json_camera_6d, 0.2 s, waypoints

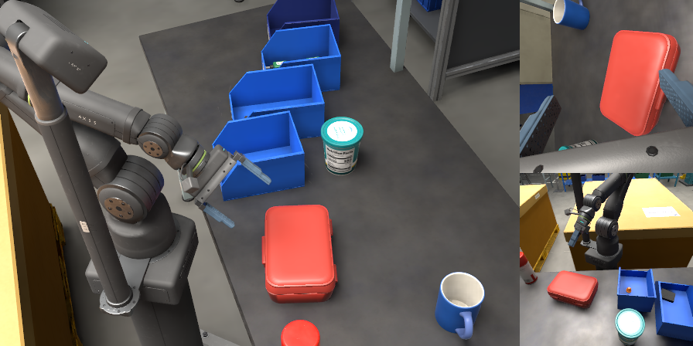R -27 58 1406, 77 59 26, -63 76 16, 110. Camera 1311, -6 -69 -73
{"arm": {"position": [-0.027, 0.058, 1.406], "rotation": [0.101, 0.288, -0.952, -0.633, 0.757, 0.162], "gripper": 0.110}}

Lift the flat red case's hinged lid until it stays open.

{"arm": {"position": [-0.018, 0.085, 1.448], "rotation": [0.036, 0.429, -0.903, -0.656, 0.692, 0.303], "gripper": 0.110}}
